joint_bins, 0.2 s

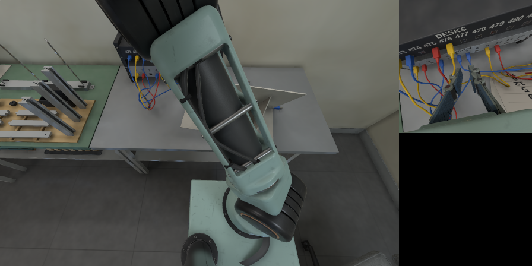R joints -58 34 -33 98 7 29 27, 578 284 913, 45 1 -89, 1 -100 0, 19. Torso joints 287. Base. Camera -14 137 1405, 49 1 -87, 3 -100 0

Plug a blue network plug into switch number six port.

137 116 132 125 129 151 117 35 128 128 128 128
